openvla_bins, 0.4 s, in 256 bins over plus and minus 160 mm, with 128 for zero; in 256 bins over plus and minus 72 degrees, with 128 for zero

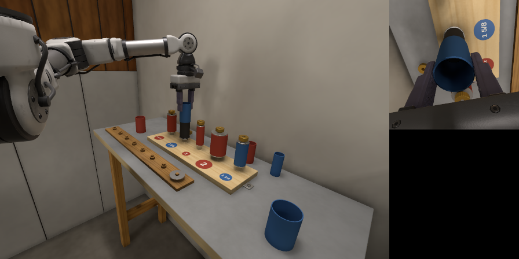R -37 -87 696, -4 94 35, -69 23 -69, 44. Base. Camera 327, 4 -94 -35

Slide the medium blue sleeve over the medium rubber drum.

128 137 131 128 128 128 97 128 128 128
